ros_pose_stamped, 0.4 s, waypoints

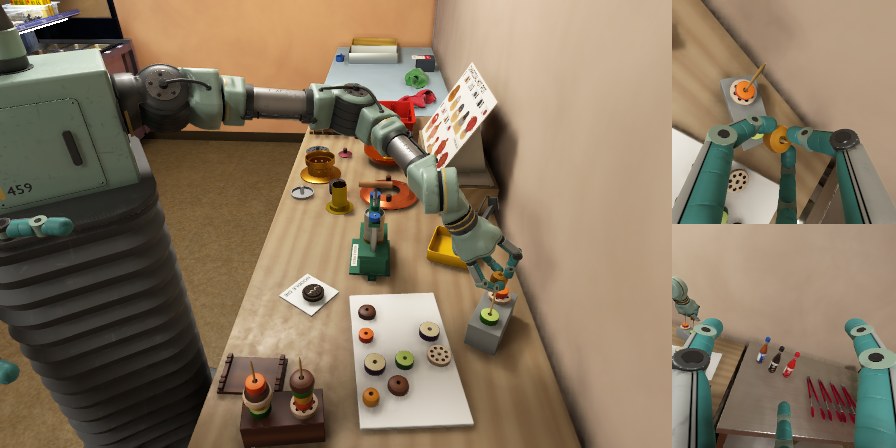R 500 -6 506, 63 77 -7, 76 -63 -14, 142, tips 0 -82 147, 71 41 147, -71 41 147. L 476 714 187, 35 50 -80, 56 57 60, 21, tips 0 12 142, 22 -5 145, -20 -5 144. Base. Camera 886 129 764, -73 38 -57, 48 88 -2
right_pose: {position: {x: 0.4995, y: -0.0057, z: 0.5061}, orientation: {x: -0.681, y: -0.269, z: -0.593, w: 0.334}}
right_gripper: {position: 0.1421}
right_thumb: {thumb_x: 0.0000, thumb_y: -0.0818, thumb_z: 0.1467}
right_index: {index_x: 0.0707, index_y: 0.0408, index_z: 0.1467}
right_middle: {middle_x: -0.0707, middle_y: 0.0408, middle_z: 0.1467}
left_pose: {position: {x: 0.4758, y: 0.7136, z: 0.1872}, orientation: {x: 0.343, y: 0.883, z: 0.311, w: 0.076}}
left_gripper: {position: 0.0207}
left_thumb: {thumb_x: 0.0000, thumb_y: 0.0123, thumb_z: 0.1416}
left_index: {index_x: 0.0218, index_y: -0.0053, index_z: 0.1449}
left_middle: {middle_x: -0.0198, middle_y: -0.0050, middle_z: 0.1445}
base: {forward: 0.0000, left: 0.0000, turn_left: 0.000}

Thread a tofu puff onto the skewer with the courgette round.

right_pose: {position: {x: 0.5001, y: -0.0052, z: 0.5058}, orientation: {x: -0.681, y: -0.268, z: -0.594, w: 0.335}}
left_pose: {position: {x: 0.4819, y: 0.7172, z: 0.1299}, orientation: {x: 0.350, y: 0.888, z: 0.294, w: 0.044}}
left_gripper: {position: 0.0061}
left_thumb: {thumb_x: 0.0000, thumb_y: 0.0111, thumb_z: 0.1415}
left_index: {index_x: 0.0056, index_y: -0.0035, index_z: 0.1388}
left_middle: {middle_x: -0.0058, middle_y: -0.0040, middle_z: 0.1395}
base: {forward: 0.0000, left: 0.0002, turn_left: 0.000}
